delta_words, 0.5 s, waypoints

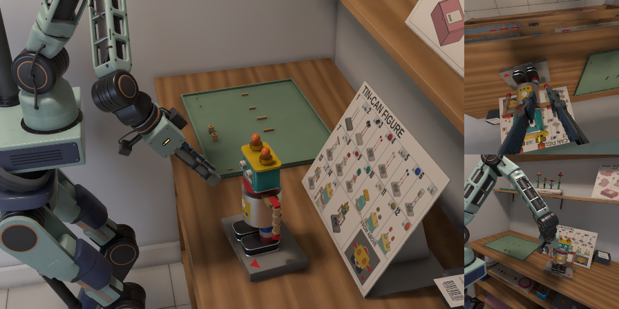R -82 824 1216, 57 80 19, -33 1 94, 28. Base. Camera 1012, -2 54 84, 100 4 0

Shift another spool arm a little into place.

R right 61 down 42 away 45 tipaway 0 B500500500
